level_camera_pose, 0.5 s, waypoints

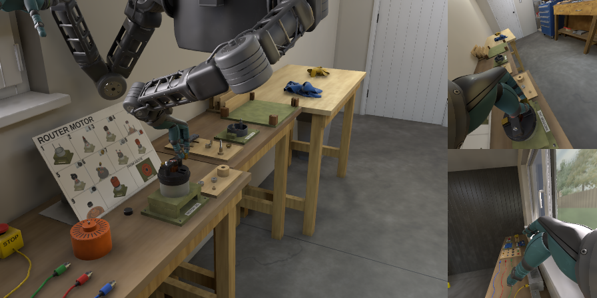R -490 123 1023, 22 62 -75, -74 -39 -54, 96, tips 15 -12 123, 21 106 124, 4 106 125, -13 107 122. L -122 510 1140, 22 97 -11, -45 0 -89, 2, tips 15 -34 124, 16 -57 125, 7 -45 63, -10 -43 55. Base. Camera 1548, 0 40 92, 100 1 0
R378531506522562425426461446096t500500500i500500500m500500500r500500500 L469627535522597489455500411002t500500500i500500500m500500500r500500500 B500500500

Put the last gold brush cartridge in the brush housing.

L469635535522597489455500411000t502488497i502510496r500501501
